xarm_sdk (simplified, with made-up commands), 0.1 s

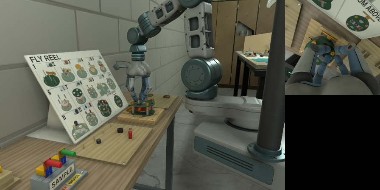R 493 140 76, 0 0 -100, 31 -95 0, 23, tips 0 -21 158, 22 0 158, 0 21 157, -21 0 157. Base. Camera -233 713 317, 75 -62 -25, -64 -77 -1
arm.set_servo_cartesian([493.1, 140.2, 76.0, -179.9, 0.0, 18.0])
arm.set_gripper_position(124)
arm.move_thumb(0.0, -21.2, 157.7)
arm.move_index(21.6, 0.0, 157.5)
arm.move_middle(0.0, 21.2, 157.2)
arm.move_ring(-21.3, 0.0, 157.2)
base.move(0.0, 0.0, 0.0)

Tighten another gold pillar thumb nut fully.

arm.set_servo_cartesian([493.3, 139.7, 76.0, -179.9, 0.0, 17.9])
arm.set_gripper_position(126)
arm.move_thumb(0.0, -21.3, 157.8)
arm.move_index(21.9, 0.0, 157.6)
arm.move_middle(0.0, 21.4, 157.2)
arm.move_ring(-21.7, 0.0, 157.3)
